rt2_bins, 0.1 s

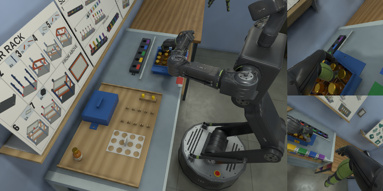R 314 -373 1167, 0 0 -100, 100 0 0, 96, tips 15 -12 123, 21 106 124, 4 106 125, -13 107 122, -28 104 102. L 531 -148 897, 15 -1 -99, -97 17 -15, 16, tips 18 -33 124, 24 -63 126, 6 -65 126, -10 -43 56, -22 -42 51. Base. Camera 112 955 1778, 32 -58 -75, -88 -48 0

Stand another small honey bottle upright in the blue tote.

0 128 128 128 128 128 128 0 128 128 128 128 128 128 128 128 128 128 128 128 128 128 128 128 128 128 128 128 128 192 128 129 128 128 127 128 128 127 128 128 128 128 128 128 128 128 128 128
